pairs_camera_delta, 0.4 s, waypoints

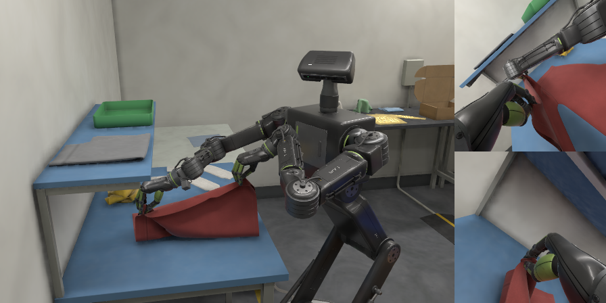R -289 204 1381, -39 89 24, -91 -33 -26, 0, tips 17 43 122, 23 56 127, 9 54 127, -12 48 121, -27 49 109. L 54 102 1404, -23 92 31, 97 22 6, 0, tips 14 -58 116, 26 -59 125, 3 -54 123, -12 -53 122, -28 -55 109. Base. Camera 1574, -1 -95 -31

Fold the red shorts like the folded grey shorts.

R: position x=-2 y=-1 z=+4 rotation rx=-0.2 ry=+0.0 rz=+0.0 thumb thumb_x=+4 thumb_y=+35 thumb_z=-21 index index_x=-4 index_y=-29 index_z=-14 middle middle_x=-4 middle_y=-14 middle_z=-9 ring ring_x=+0 ring_y=+0 ring_z=+0 little little_x=+0 little_y=+0 little_z=+0 | L: position x=-1 y=-1 z=+4 rotation rx=-0.2 ry=+0.0 rz=-0.1 thumb thumb_x=+6 thumb_y=-19 thumb_z=-14 index index_x=-7 index_y=+23 index_z=-11 middle middle_x=+1 middle_y=+7 middle_z=-4 ring ring_x=+0 ring_y=+0 ring_z=+0 little little_x=+0 little_y=+0 little_z=+0 | base forward=-37 left=-93 turn_left=+0.0
